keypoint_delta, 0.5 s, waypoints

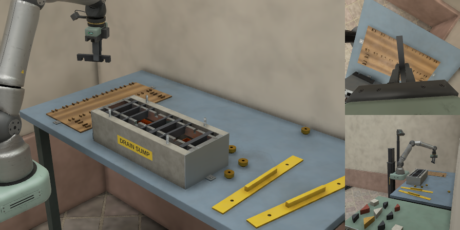R -292 597 1830, -5 100 2, 25 0 97, 14. Base. Camera 777, -1 42 91, 100 2 0

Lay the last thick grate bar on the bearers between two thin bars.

R506497399505500500470500472 B500500500
